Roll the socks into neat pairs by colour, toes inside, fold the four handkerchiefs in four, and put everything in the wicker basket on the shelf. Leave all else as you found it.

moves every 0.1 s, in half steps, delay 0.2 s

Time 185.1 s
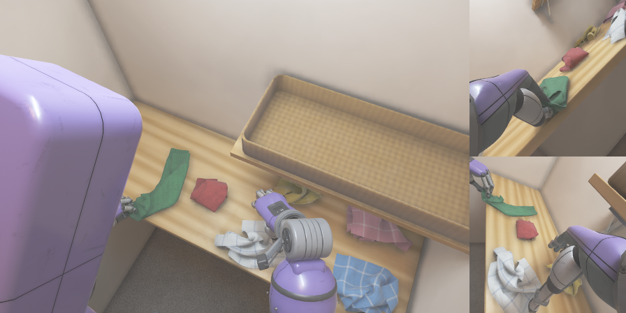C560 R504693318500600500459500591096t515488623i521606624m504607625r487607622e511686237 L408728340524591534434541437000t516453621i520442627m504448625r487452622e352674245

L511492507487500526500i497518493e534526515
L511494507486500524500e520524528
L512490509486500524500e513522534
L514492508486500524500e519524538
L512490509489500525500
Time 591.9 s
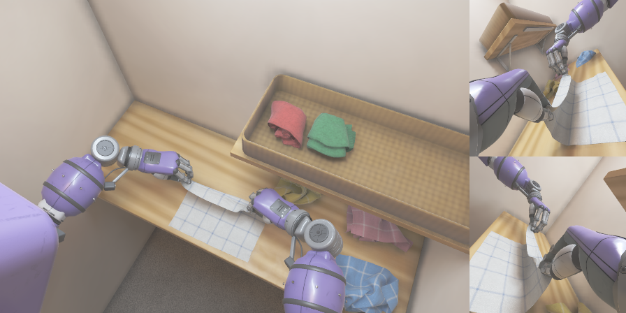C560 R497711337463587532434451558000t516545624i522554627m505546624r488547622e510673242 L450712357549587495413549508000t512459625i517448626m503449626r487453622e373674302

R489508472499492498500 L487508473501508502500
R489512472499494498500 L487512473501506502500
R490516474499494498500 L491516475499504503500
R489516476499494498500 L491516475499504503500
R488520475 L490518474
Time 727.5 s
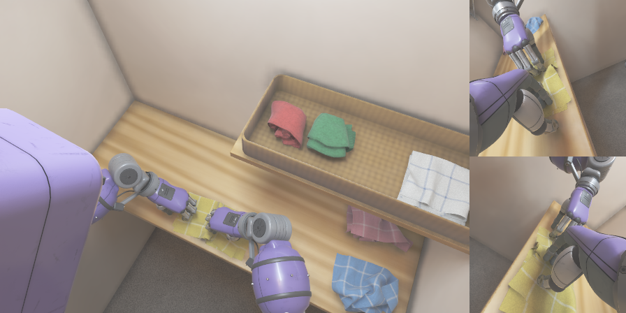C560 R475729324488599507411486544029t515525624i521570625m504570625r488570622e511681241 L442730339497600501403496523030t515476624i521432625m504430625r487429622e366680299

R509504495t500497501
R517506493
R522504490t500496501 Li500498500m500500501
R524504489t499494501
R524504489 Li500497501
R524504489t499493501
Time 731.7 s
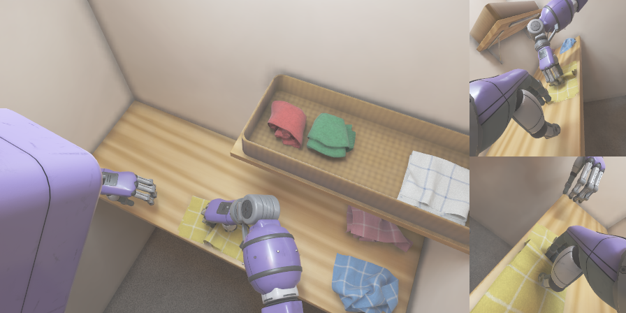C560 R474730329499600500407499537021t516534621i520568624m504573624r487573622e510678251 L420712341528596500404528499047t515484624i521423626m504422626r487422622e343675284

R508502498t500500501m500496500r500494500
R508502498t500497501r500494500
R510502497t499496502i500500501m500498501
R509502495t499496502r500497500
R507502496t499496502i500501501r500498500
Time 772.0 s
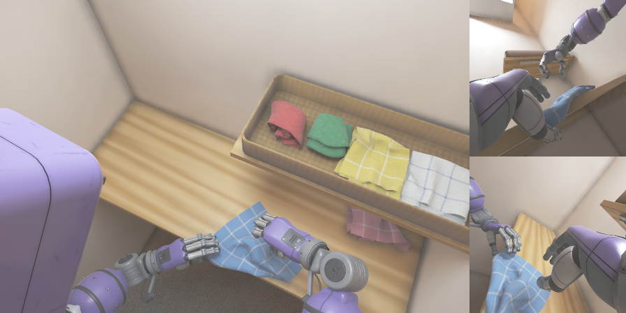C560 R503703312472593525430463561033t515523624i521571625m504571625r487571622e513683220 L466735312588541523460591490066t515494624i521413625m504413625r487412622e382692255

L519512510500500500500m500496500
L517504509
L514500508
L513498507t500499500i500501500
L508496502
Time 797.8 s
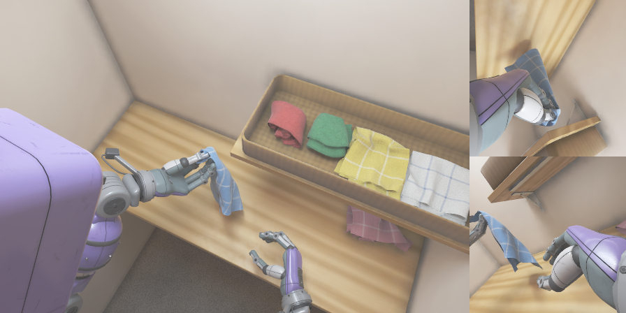C560 R499708310426533558557486581031t515524624i521570625m504570625r487570622e483689199 L470666348584482551485402491000t516460625i521450626m504452625r487453622e389692274

R495506496492520523500 L507512496498486501500
R496502497497512515500 L503506498500490500500
L502502499500496500500
L500500500
hold
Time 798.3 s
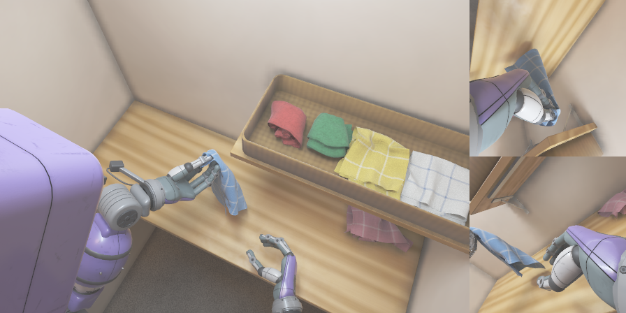C560 R498708309429524566568500573031t515524624i521570625m504570625r487570622e480688195 L472668348579483559486402489000t516460625i521450626m504452625r487453622e394693268

hold
hold
hold
hold
hold
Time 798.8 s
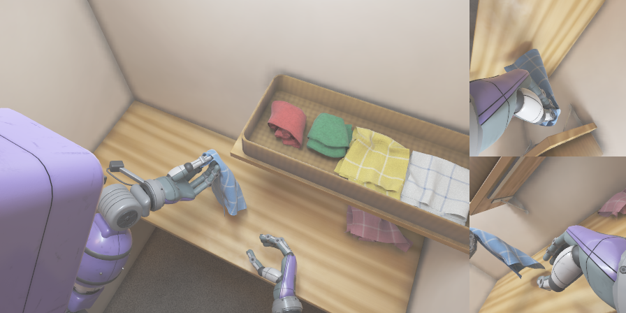C560 R498708309429524566568500573031t515524624i521570625m504570625r487570622e480688196 L472668348579483559486402489000t516460625i521450626m504452625r487453622e394693268

hold
hold
hold
hold
hold
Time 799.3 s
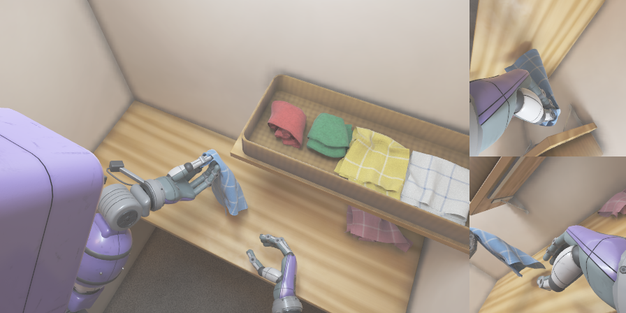C560 R499708309429524566568499573031t515524624i521570625m504570625r487570622e480688196 L472668348579483559486402489000t516460625i521450626m504452625r487453622e394693268

R474506519501508502500t500502500i500499500m500499500r500499500e497498499
R448512538502514503500t501507499i500497499m500498499r500498500e492500502
R432516550504518503500t500501500i500499500m500499500e489504509
R437516547504516503500t500506499i500497500m500498500e490506515
R450510542501510502500t500498500i500500501e505506518
R465502536t500503500i500499500m500499500e518504520
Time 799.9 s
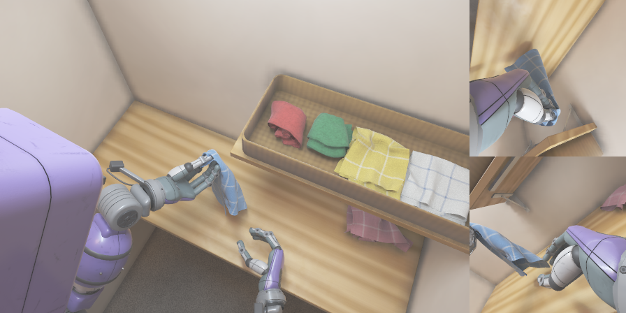C560 R489711317435522573575499566026t515527624i521568625m504569625r487569622e479689197 L471669348579483559486401490000t516460625i521450626m504452625r487453622e394692268

R475500533t500498501m500499500e508506523
R478498531
R484500520t500498500
hold
hold
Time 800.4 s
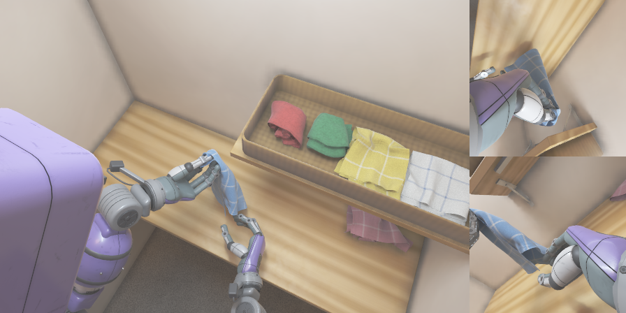C560 R481711326437521575577500564025t515527625i521567625m504567625r487568622e479690203 L472668348579483559486402490000t516460625i521450626m504452625r487453622e394692268

hold
hold
hold
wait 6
R499498510
R496494521
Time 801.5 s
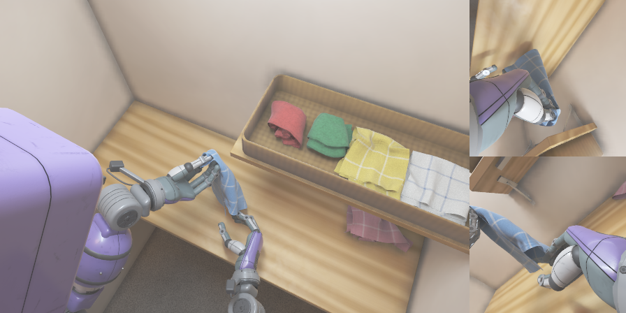C560 R480711326437521575577500564025t515527624i521567625m504567625r487568622e478690203 L472668348579483559486402489000t516460625i521450626m504452625r487453622e394692268

R492494527
R492494527i500501500r500498500e490506524
R491494525t500504500i500498500m500499500r500494500e496504521
R491494521t500501500i500499500r500498500
R489492522t500504500i500498500r500496500
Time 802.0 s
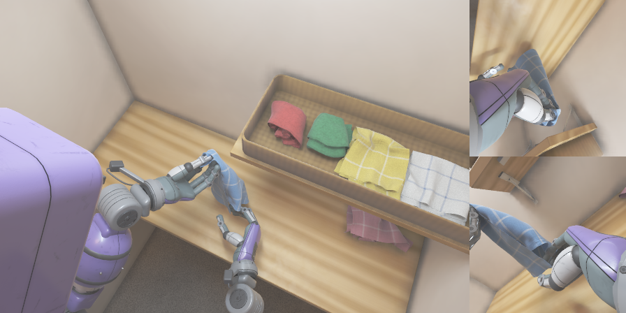C560 R479710332437521575577500564025t515527624i521567625m504567625r487566622e476692208 L472668348579483559486401490000t516460625i521450626m504452625r487453622e394692268

R490496519t500499500r500502500
R493496513
hold
hold
hold
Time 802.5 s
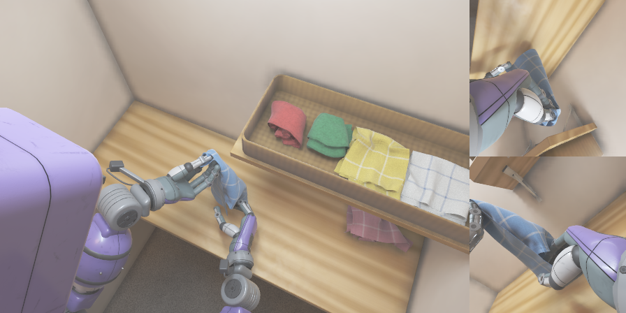C560 R477709336437521575577500564022t515528624i521565625m504566625r487566622e473692212 L472668348579483559486402490000t516460625i521450626m504452625r487453622e394692268

hold
hold
hold
hold
hold
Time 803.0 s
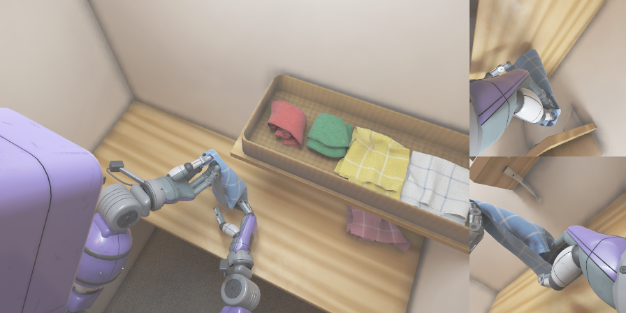C560 R477708336437521575577500564023t515528624i521565625m504566625r487566622e472692212 L472668348579483559486402490000t516460625i521450626m504452625r487453622e394692268

hold
hold
hold
hold
hold
hold
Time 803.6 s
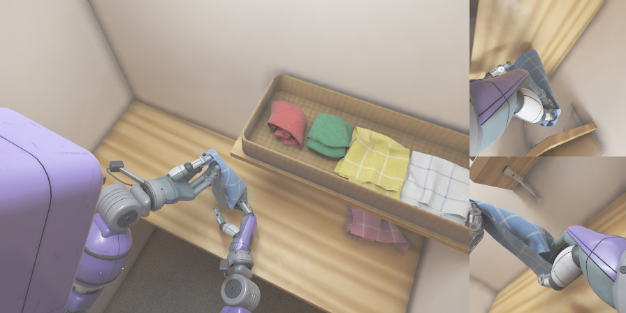C560 R477709336437521575577500564023t515528624i521565625m504566625r487566622e473692212 L472668348579483559486402489000t516460625i521450626m504452625r487453622e394692268

Rt500501500i500499500m500498500r500497500
Ri499500500m500499500r500495500
R500502500t500506498i500497499m500498499r500495500e512500498
Rt500503500i500497500m500497500r500499500e514500497
Rt500503500i500498500m500499500r500498500
Rt501507498i500497499m500498499
Rt500500501i500500501m500499500r500501500
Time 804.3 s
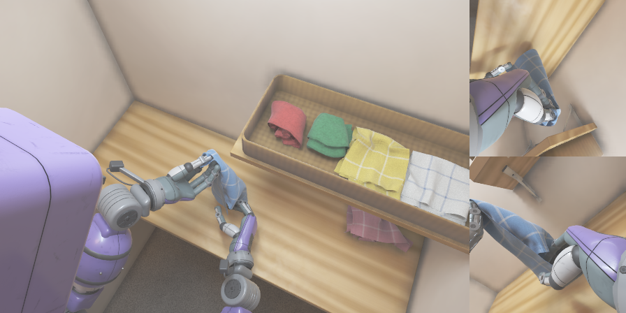C560 R477709336437521575577500564017t515532623i521563625m504564625r487562622e474692212 L472668348579483559486402490000t516460625i521450626m504452625r487453622e394692268

Rt500502500i500499500r500497500
Rt499496502i500502501m500500501r500502500
Ri500501500
Rt500500501i500499500m500498500r500499500
Rt500502500i500499500m500499500r500496500
Rt501508498i500496499m500498499r500495500
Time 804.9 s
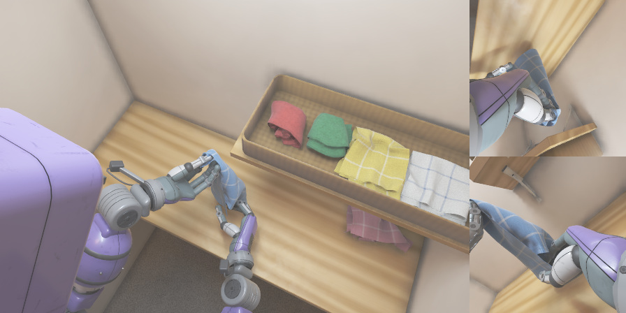C560 R477709336437521575577500564015t515532624i521562625m504562625r487562622e474692212 L472668348579483559486402489000t516460625i521450626m504452625r487453622e394692268

Rt500502500i500497500m500497500r500499499
Rt500505499i500498500m500499500r500498500
Rt500508497i500497499m500498499
Rt500501500i500498500m500497500r500499500
Rt500499500i500499500m500499500r500497500
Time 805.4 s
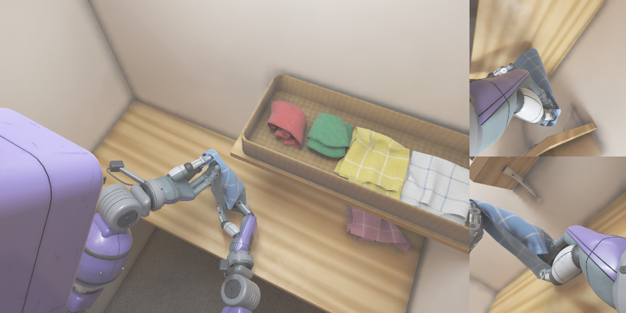C560 R477709336437521575577500564007t515537624i521559625m504559625r487558621e474692212 L472668348579483559486402489000t516460625i521450626m504452625r487453622e394692268

Rt500503500i500498500m500499500
Rt501511496i500494498m500497499
Rt500498501i500500501m500499500r500498500
Rt499498502i500497501m500497501r500494500
Rt499495502i500502501m500496501
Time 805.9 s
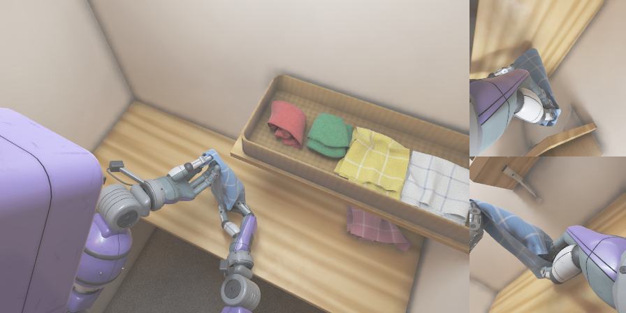C560 R477709336437521575577500564000t516542623i521556625m504557625r487554622e474692212 L472668348579483559486402489000t516460625i521450626m504452625r487453622e394692268

Ri500502500r500494499
Rm500495500
Rm500494500r500498500
hold
Rt501505499i500497499m500499499r500502500
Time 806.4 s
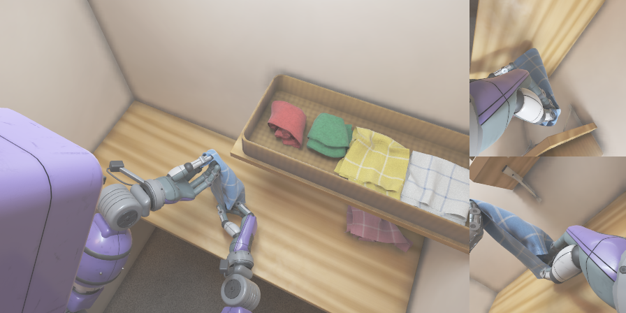C560 R477709336437521575577500564003t515537625i521558626m504553626r487547621e474692212 L472668348579483559486402489000t516460625i521450626m504452625r487453622e394692268

Rt501512496i500493498m500499498r500501500
Rt502517494i499490497m500497497
Rt501516494
R508498489500498500500e523498487
R517494477499494498500e545494474
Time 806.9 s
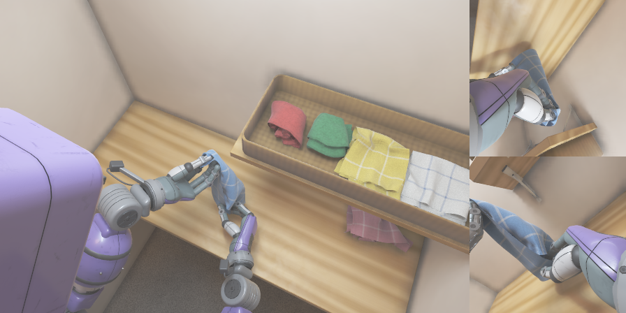C560 R477709336437521575577500564000t515541624i521555625m504551625r487548622e474692212 L472668348579483559486402489000t516460625i521450626m504452625r487453622e394692268

R522490469498492497500e560492468
R523488471499492498500
R523490471497492499500
R521488472497492499500
R514492480499494498500
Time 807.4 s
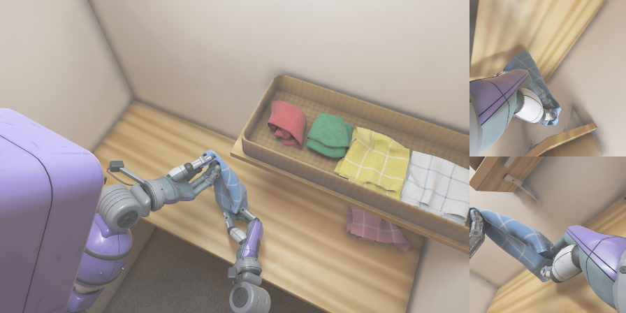C560 R481707331434523572574499568000t515541624i521555625m503551625r487548622e485691206 L472669348579483559486401490000t516460625i521450626m504452625r487453622e394692268

R507498492
hold
hold
hold
hold
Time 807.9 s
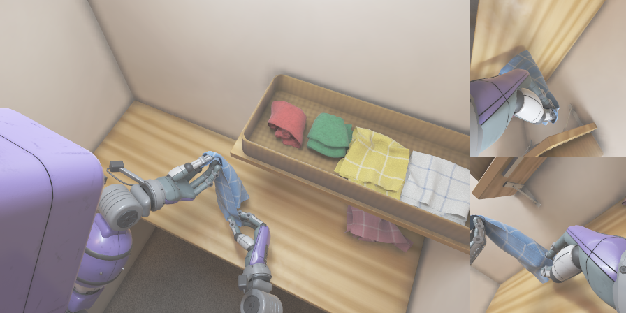C560 R484706327432524569571500571000t515541624i521555625m503551625r487548622e491689203 L472668348579483559486401490000t516460625i521450626m504452625r487453622e394692268

hold
hold
hold
hold
hold
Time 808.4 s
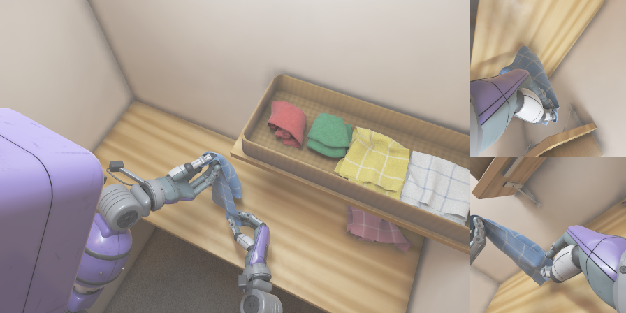C560 R484706327432524569571500571000t515541624i521555625m503551625r487548622e491689203 L472668348579483559486402490000t516460625i521450626m504452625r487453622e394692268

hold
hold
hold
hold
hold
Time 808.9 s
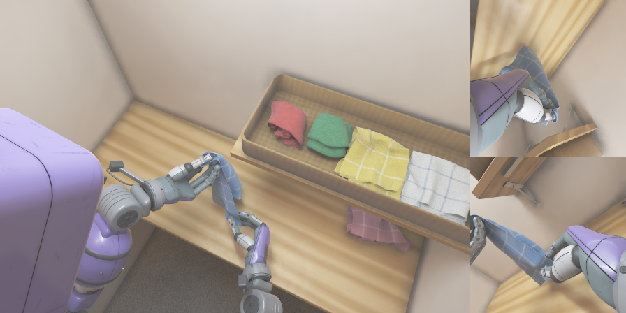C560 R484706327432524569571500571000t515541624i521555625m503551625r487548622e491689203 L472668348579483559486402490000t516460625i521450626m504452625r487453622e394692268

hold
hold
hold
hold
hold
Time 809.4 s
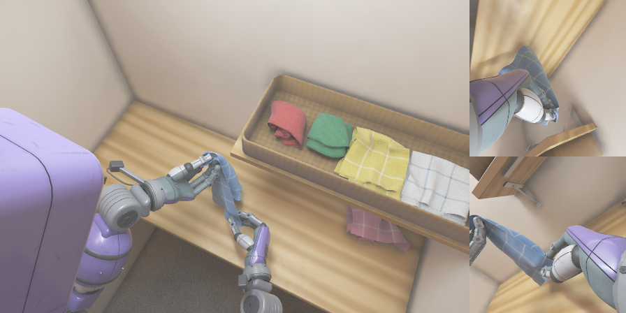C560 R484706327432524569571500571000t515541624i521555625m503551625r487548622e491689203 L472668348579483559486402490000t516460625i521450626m504452625r487453622e394692268

hold
hold
hold
hold
R502494495501496490500 L491500500499504503500
R502486492503492480500 L482498501497508506500
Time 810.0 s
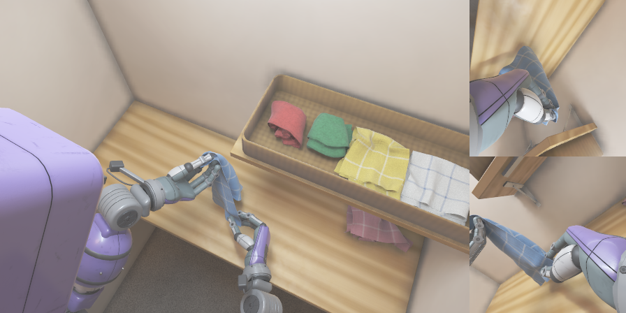C560 R484706327432524569571500571000t515541624i521555625m503551625r487548622e491689203 L472668348579483559486402490000t516460625i521450626m504452625r487453622e394692268

R503480489506490474500 L476498502496512509500
R504478491507490471500 L474498503497512511500t500486496
R504476491506490469500 L474498503497514511500t500488496e466494537
R504474491506488469500 L473500501497514511500e466494537
R502472492506486467500 L471500502497514511500t500488496e468492537
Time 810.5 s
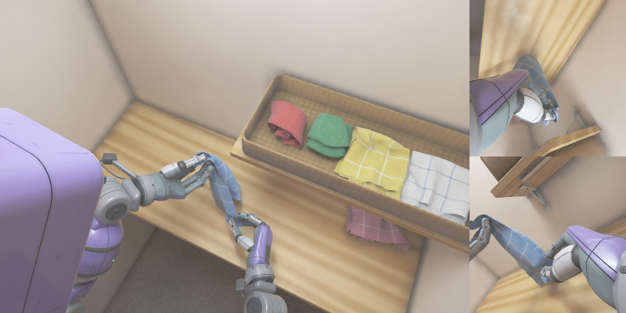C560 R484703325432533566565486574000t515541624i521555625m503551625r487548622e496687201 L467668348584489553491401492000t516460625i521450626m504452625r487453622e390692273

R503474494506486467500 L472502500495514512500
R503468494508488466500 L472498500495516512500
R503470494507486464500 L470502501495516512500
R502468495507486464500 L470502501495516512500
R501468497507486464500 L472502500496516514500e486490524
